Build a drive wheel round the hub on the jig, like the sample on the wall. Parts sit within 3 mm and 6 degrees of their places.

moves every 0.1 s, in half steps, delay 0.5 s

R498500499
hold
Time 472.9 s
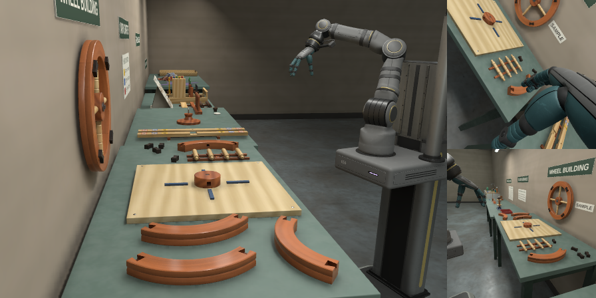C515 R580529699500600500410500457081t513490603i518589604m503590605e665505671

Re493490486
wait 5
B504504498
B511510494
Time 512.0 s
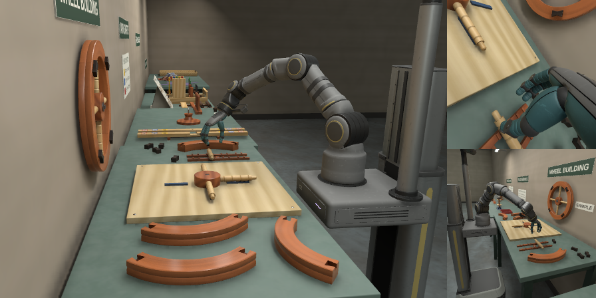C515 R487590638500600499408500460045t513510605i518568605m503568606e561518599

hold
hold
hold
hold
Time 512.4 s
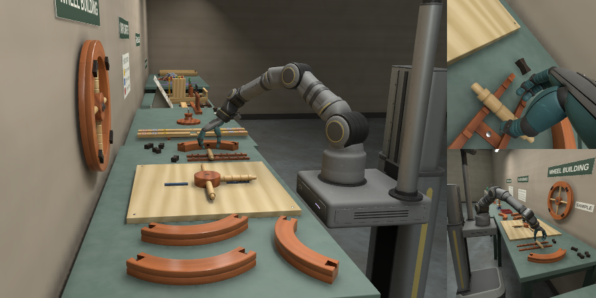C515 R483599649500600499401500484045t513510605i518568605m503568606e558525602

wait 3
R498516499500502500500t500506500i500495500m500495500
R500530500
R500534500501502498500t500506500i500495500m500494500
R500526500t500505500i500495500m500494500
Rt500505500i500494500m500494500
Rt500505500i500494500m500494500
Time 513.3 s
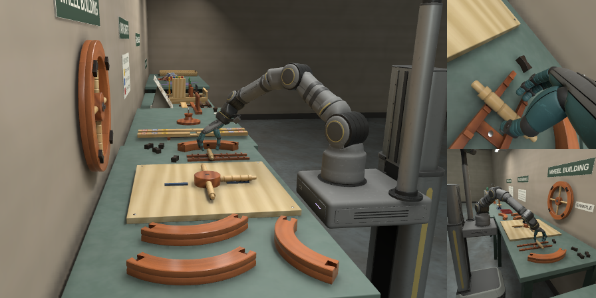C515 R483600649500600500401500485045t513510605i518568605m503568606e557525602

R500502500t500505500i500494500m500494500
Rt500505500i500494500m500494500
Rt500505500i500494500m500494500
Rt500505500i500494500m500494500
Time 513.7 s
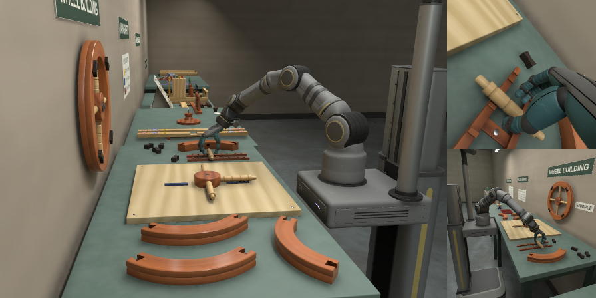C515 R483605649500600500401500486033t513517605i518562606m503562606e557526603

Rt500503499i500498499m500499499
Rt500508497i499496498m500498498
Rt500512496i499494498m500497498
Ri499494498
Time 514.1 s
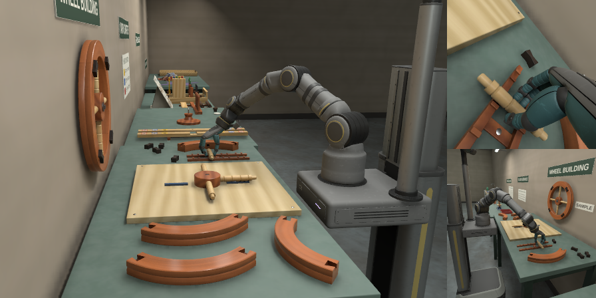C515 R483606649500600500401500486019t513522605i518554606m503554606e557527603

Rt501511497i500493498
Rm501496498
hold
hold
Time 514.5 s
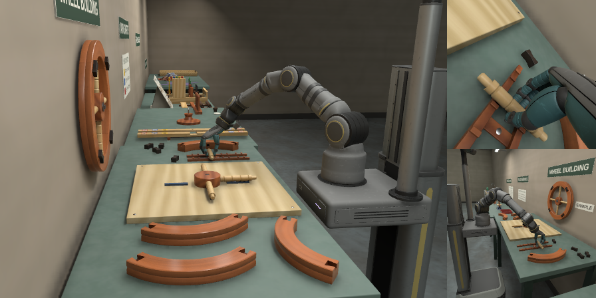C515 R483606649500600500401500486016t513524605i518552605m503552605e557527603

R498472499500502500500
R495444493500508500500
R482424469500524500500
R465424437500540500500
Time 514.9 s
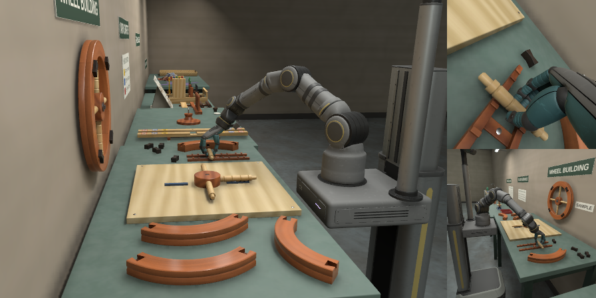C515 R483606649500600500401500486015t513525604i518552605m503552605e557527603

R445442402500556500500
R434464375500564500500
R431484360500568500500
R432494353500568500500
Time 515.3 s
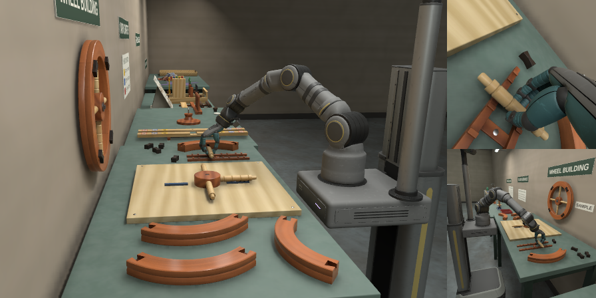C515 R483602649500600500401500487015t513525604i518552605m504552605e557525602

R438496353500568500500
R442498351500568500500e454504340
R446496349502568501500
R450496345502570501500
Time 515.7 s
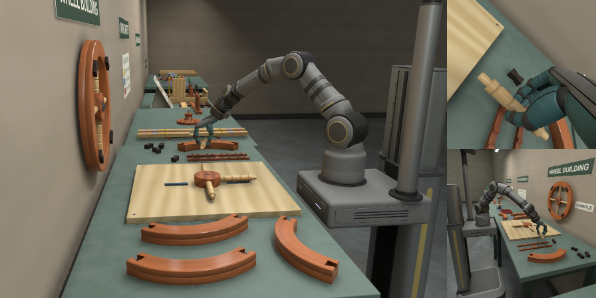C515 R476592636501600500401501514015t513525604i518552605m504552605e556513589

R455494341502570501500
R461494338502572501500
R468498339502572501500
R474504342502570501500
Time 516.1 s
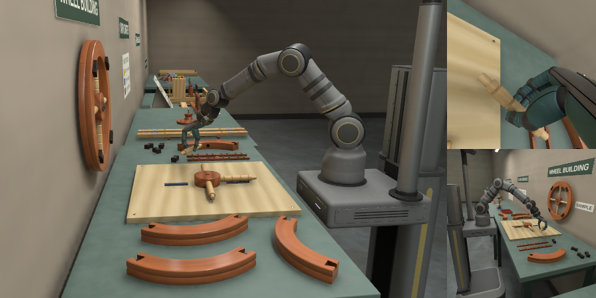C515 R466592613501600500413501550015t513525604i518552605m504552605e549510565

R480518355502564501500
R488534378500556500500
R495550418500542500500
R498556456500528500500
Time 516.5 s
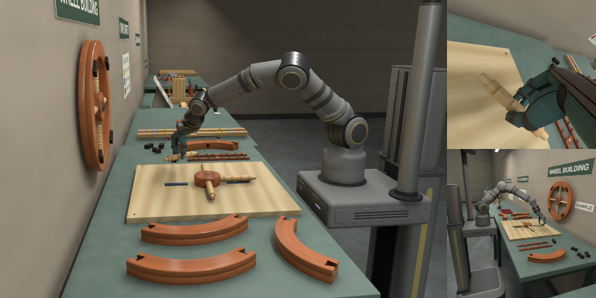C515 R458591588501600499439501579015t513525604i518552605m504552605e544518539

R500544484
R500524497
R500508503497502500500
hold
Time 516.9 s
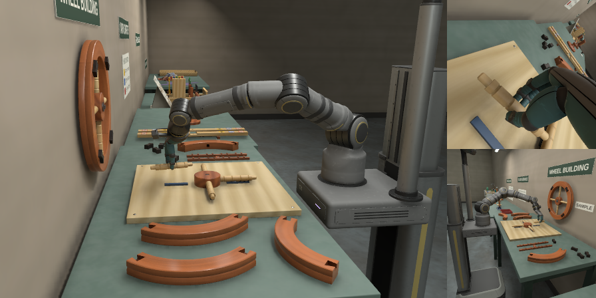C515 R455593563500600500472500596015t513525604i518552605m504552605e541531526

hold
R499498502500500500500
hold
hold
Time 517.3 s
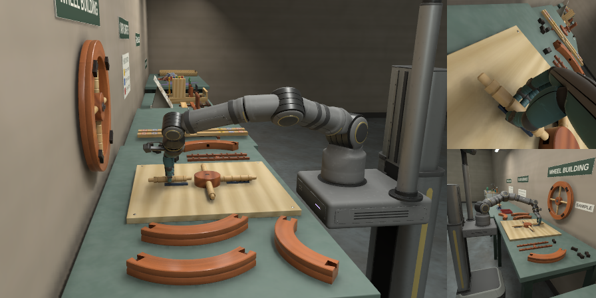C515 R455601557500600501484499599015t513525604i518552605m504552605e538538524

hold
R502500501
hold
hold
R504500501
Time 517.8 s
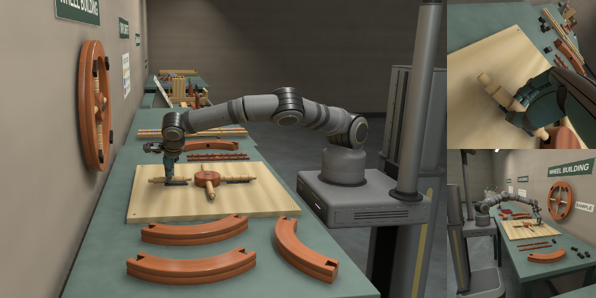C515 R454601557500600500485500599015t513525604i518552605m504552605e538538525

R506502502499500502500
R507504504
R509504505
R507502504
R510502504
R511500502
R513500503
